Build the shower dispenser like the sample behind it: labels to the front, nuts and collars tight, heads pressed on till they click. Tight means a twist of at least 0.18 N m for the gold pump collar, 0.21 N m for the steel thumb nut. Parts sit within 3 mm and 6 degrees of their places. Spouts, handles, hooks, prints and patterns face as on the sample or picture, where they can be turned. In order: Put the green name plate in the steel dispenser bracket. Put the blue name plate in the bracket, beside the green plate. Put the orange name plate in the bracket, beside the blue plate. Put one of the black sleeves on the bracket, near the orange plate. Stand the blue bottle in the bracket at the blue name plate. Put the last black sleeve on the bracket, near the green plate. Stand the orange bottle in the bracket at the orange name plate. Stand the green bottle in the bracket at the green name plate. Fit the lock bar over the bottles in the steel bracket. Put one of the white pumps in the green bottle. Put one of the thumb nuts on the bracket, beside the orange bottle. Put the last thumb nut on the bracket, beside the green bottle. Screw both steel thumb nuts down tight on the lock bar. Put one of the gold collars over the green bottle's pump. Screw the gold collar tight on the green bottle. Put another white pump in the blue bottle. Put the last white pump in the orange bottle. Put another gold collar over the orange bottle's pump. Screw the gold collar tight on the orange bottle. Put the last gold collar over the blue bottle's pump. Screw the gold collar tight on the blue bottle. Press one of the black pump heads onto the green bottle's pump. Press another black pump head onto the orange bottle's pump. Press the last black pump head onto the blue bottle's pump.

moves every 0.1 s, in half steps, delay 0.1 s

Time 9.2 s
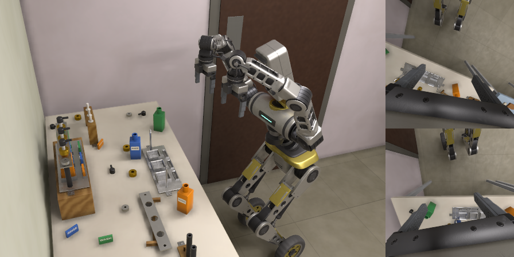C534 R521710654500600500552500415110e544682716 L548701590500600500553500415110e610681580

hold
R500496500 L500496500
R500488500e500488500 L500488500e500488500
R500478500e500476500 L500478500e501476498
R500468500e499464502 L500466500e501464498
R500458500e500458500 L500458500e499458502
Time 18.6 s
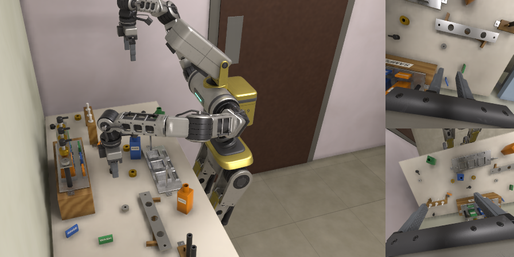C534 R440663632500600500534500406110e476635689 L439729510500600500533500406030e510670501

L485590437
L483590436
L483590436e473550503
L483590436e471552509
L483586441e467556514
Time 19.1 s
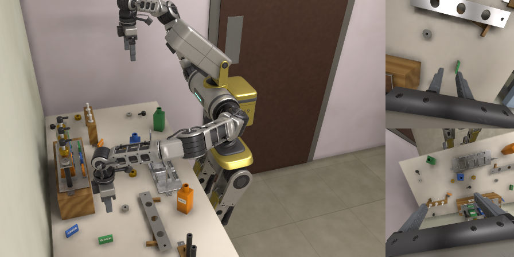C534 R440663632500600500534500406110e476635689 L435754492501600500533500406030e503685501

L488574457
L494558476
L496532492499502502500
hold
hold
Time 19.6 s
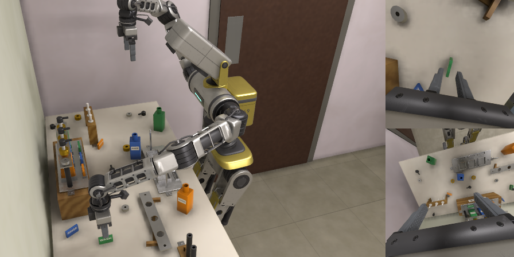C534 R440663632500600500534500406110e476635689 L432769485500600500532500405030e499694503

hold
L500510500
L500522500
L499534502
L499538502
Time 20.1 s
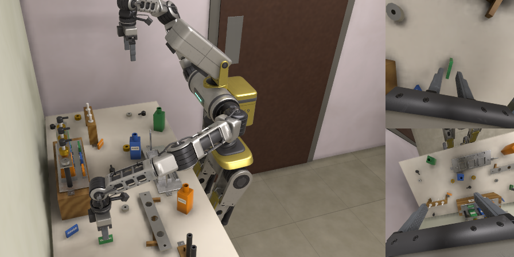C534 R440663632500600500534500406110e476635689 L432773485500600500532500405030e499696504

L499532502
L500520500
L500510500
hold
hold
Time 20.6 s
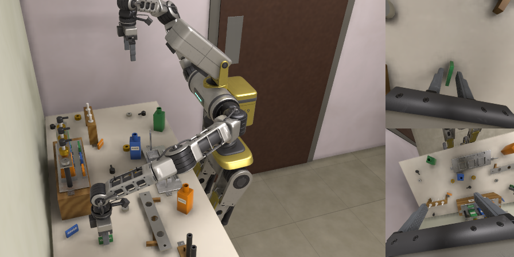C534 R440663632500600500534500406110e476635689 L432778485500600500532500405030e498699504

L500498500500500500470
hold
hold
hold
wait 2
L501476503
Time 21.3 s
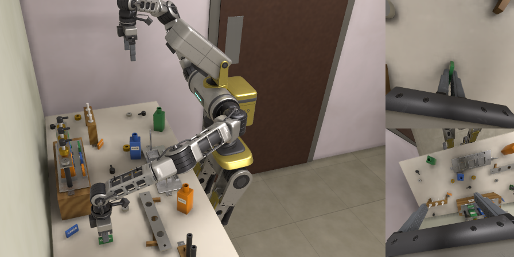C534 R440663632500600500534500406110e476635689 L432778485500600500532500405007e498699504

L504454512500504500500
L516450544500516500500
L528460576500526500500
L534476595500532500500
L537492603501536498500
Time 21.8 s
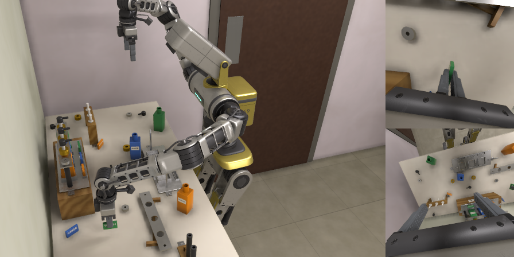C534 R440663632500600500534500406110e476635689 L437767499499600500516500401007e506689499

L538500605501538498500
L538500607500538500500
L538500607502536501500
L538500607503536499500e490486509
L537500605501538498500e482486515
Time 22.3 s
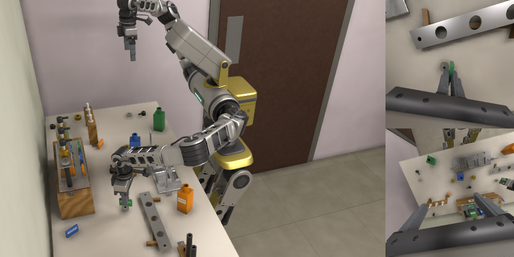C534 R440663632500600500534500406110e476635689 L448767527499600500481500402007e508684498

L537500605500536500500e476486519
L538500607500536500500
L538498605501536498500
L538500605501538498500
L538500607502538501500e454494545
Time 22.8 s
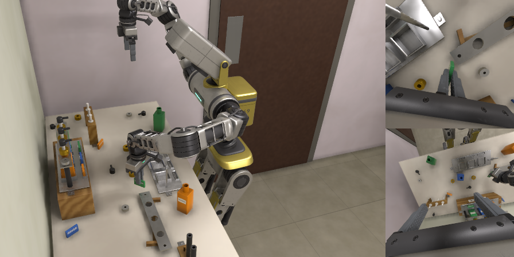C534 R440663632500600500534500406110e476635689 L458767556500600500449500414007e499682505

L538500607502536501500e452492551
L537498605500536500500e449494558
L537498605501536498500e449496564
L537500605501536498500
L538500605500536500500
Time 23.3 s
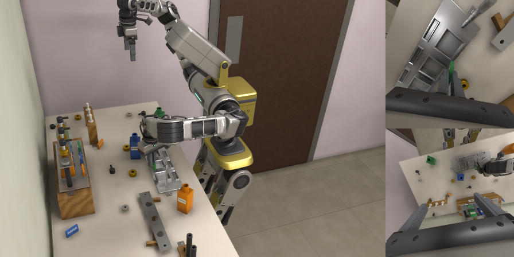C534 R440663632500600500534500406110e476635689 L468767584500600500423500436007e485680522

L538500605502536501500
L538500605502538501500
L536502600500536500500
L527512578500526500500
L516522549503516499500
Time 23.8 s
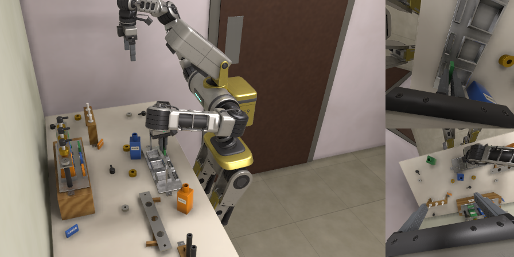C534 R440663632500600500534500406110e476635689 L478768610500600499407500463007e475684545

L507518522
L502508505500502500500
Le500494506
hold
hold
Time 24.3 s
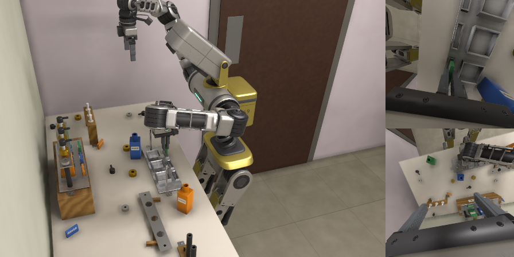C534 R440663632500600500534500406110e476635689 L478770613500600500406500466007e475685548

L501510498
L501520498500502500500
L500524500
L500522500
L500514500
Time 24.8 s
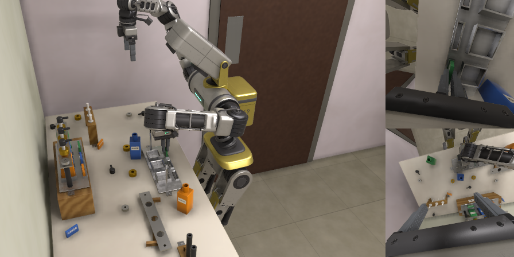C534 R440663632500600500534500406110e476635689 L478775613500600500406500467007e474688549

hold
hold
L500500500500500500513
R498500499500502500500 L500496500
R492504499499510502500e492504499 L501476498
R484516498501522504460e482512504 L496456492500496500510
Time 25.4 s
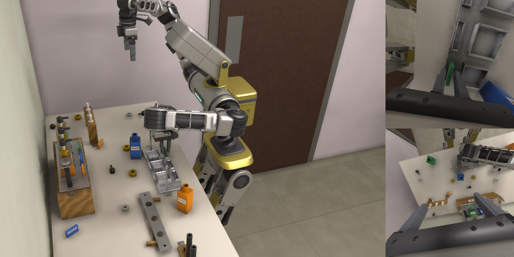C534 R440663632500600500533500405110e475635689 L479775613500600500406500467020e474687548

R474548497502540507460e467524514 L477454464499482502500
R464582493501554509460e459534519 L456462433498466506500
R458598491499558508460e459538519 L443472416499456508500
R460600492498558510500e465534515 L441480411499454508500
R460598494496560511500e466534511 L442482409502454507500
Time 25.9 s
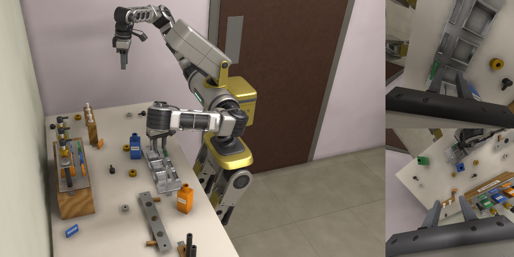C534 R432681631494600502491501400030e466643693 L469765598496600499417496444030e480679532

R460598494496560511500e468532505 L442482409502454507500
R460598494496560511500e465534502 L440482408501452509500
R460598494493560512500e465536498 L440484408501452509500
R460600494491560512500e469532493 L442482409503454510500
R460600492491560512500e465536490 L442482409503454510500
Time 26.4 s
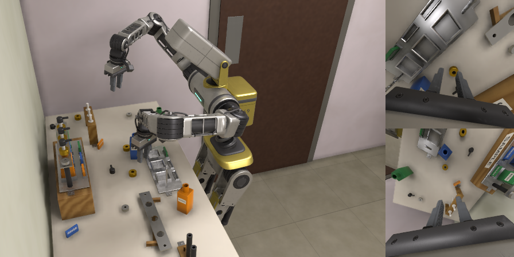C534 R421708629484599504440494421030e457652693 L453760574489599498450492414030e491677515

R460598492491558512500e464540489 L442482409504454508500
R460598494489558513500e462548488 L442482409505454508500
R460598494489558513500e463548484 L442482409505454510500
R460598492488558515500e462554482 L442482409505454510500
R458598491486558514500e465556479 L440482408507454511500
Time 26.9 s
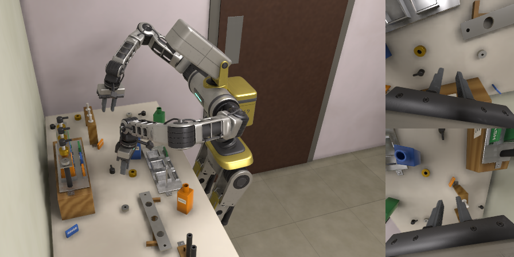C534 R410735627476597506409480464030e446665688 L437755549482598496491494401030e499678506

R458598493484558514500e466564481 L439482410507454509500
R460598494484558514500e470562478 L441482411509454510500
R463594495484554514500 L441482411509456512500
R474578497490538511500 L442482409509456512500
R484556496494522506500e488538487 L442482409509454510500
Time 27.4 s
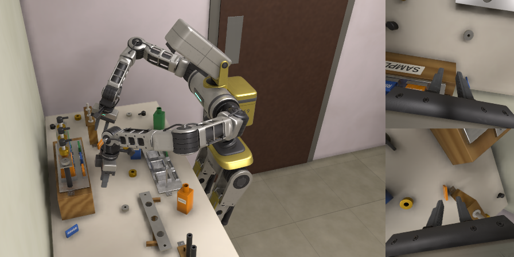C534 R400761625468594508407467516030e439680682 L421750525475597495533503406030e501681504

R494530498e493526495 L444484409511454510500
L443490411511456510500
L445510416511460510500
L453536425509464510500
L465562445505474508500
